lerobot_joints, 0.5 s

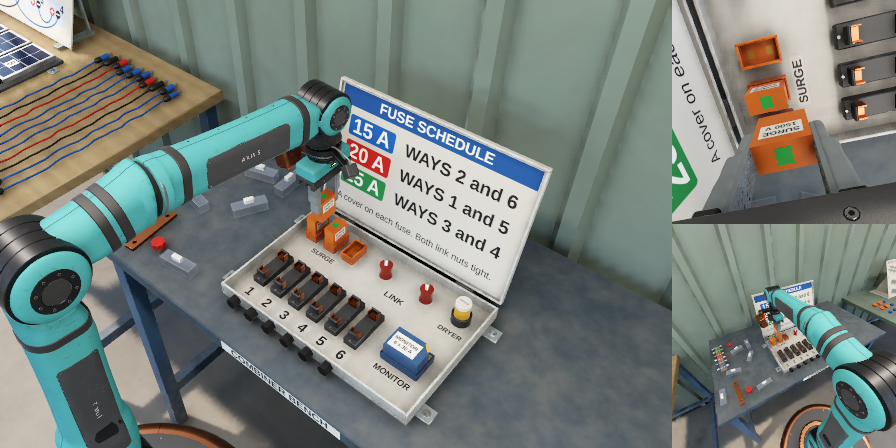R joints 23 -3 100 0 83 -94, 583 -224 133, 0 1 -100, -94 34 0, 43. Camera -330 -598 1032, 67 26 -70, 35 -94 -1
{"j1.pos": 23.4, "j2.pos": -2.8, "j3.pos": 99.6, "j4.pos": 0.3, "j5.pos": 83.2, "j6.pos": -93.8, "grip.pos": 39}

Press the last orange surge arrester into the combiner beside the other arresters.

{"j1.pos": 29.6, "j2.pos": -0.1, "j3.pos": 102.7, "j4.pos": -0.2, "j5.pos": 77.4, "j6.pos": -99.5, "grip.pos": 30}
